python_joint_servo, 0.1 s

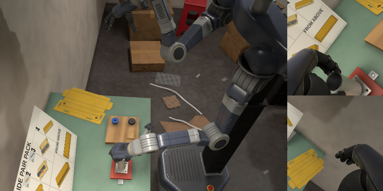R joints -34 75 27 91 -41 -115 -17, 541 -116 519, 0 0 -100, 100 0 0, 96, tips 15 -12 123, 21 106 124, 4 106 125, -13 107 122, -28 104 102. L joints 39 21 -26 78 31 -67 -37, 538 288 123, 0 1 -100, -93 36 0, 30, tips 15 -24 124, 24 -69 126, 6 -68 125, -10 -43 56, -22 -42 51. Torso joints 739. Base. Camera 546 842 1173, -9 -66 -75, -100 6 7
right.servo_j([-0.593, 1.305, 0.475, 1.592, -0.715, -2.014, -0.293])
right.gripper.move(0.096)
right.move_thumb(0.015, -0.012, 0.123)
right.move_index(0.021, 0.106, 0.124)
right.move_middle(0.004, 0.106, 0.125)
right.move_ring(-0.013, 0.107, 0.122)
right.move_little(-0.028, 0.104, 0.102)
left.servo_j([0.684, 0.375, -0.462, 1.362, 0.533, -1.162, -0.654])
left.gripper.move(0.030)
left.move_thumb(0.015, -0.024, 0.124)
left.move_index(0.024, -0.069, 0.126)
left.move_middle(0.006, -0.068, 0.125)
left.move_ring(-0.010, -0.043, 0.056)
left.move_little(-0.022, -0.042, 0.051)
torso.move(0.739)
base.move(0.000, 0.000, 0.000)

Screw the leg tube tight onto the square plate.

left.servo_j([0.703, 0.539, -0.487, 1.148, 0.819, -1.337, -1.139])
left.gripper.move(0.015)
left.move_thumb(0.015, -0.039, 0.120)
left.move_index(0.023, -0.060, 0.123)
left.move_middle(0.006, -0.062, 0.123)
left.move_ring(-0.010, -0.042, 0.056)
left.move_little(-0.021, -0.041, 0.051)
